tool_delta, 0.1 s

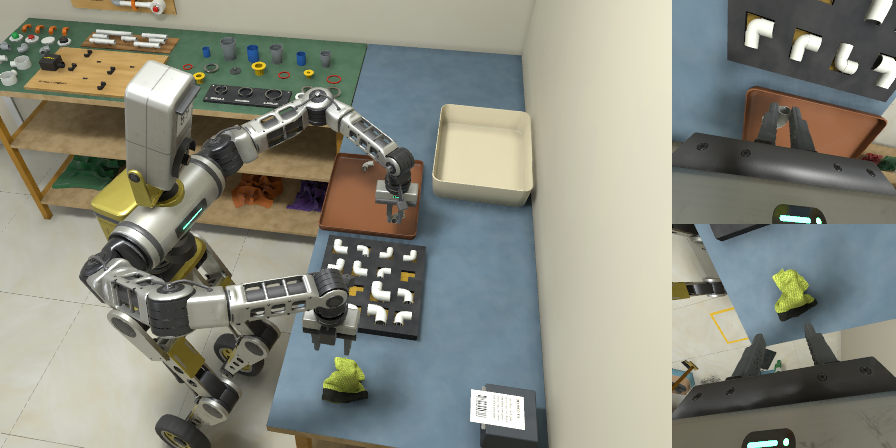R -27 1108 675, 0 100 0, 98 0 -19, 55. L 145 1204 1147, 0 100 0, -99 0 15, 17. Base. Camera 1292, -1 73 68, 100 2 0

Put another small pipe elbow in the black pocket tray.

R500500500 L558484500500500502483 B500500500
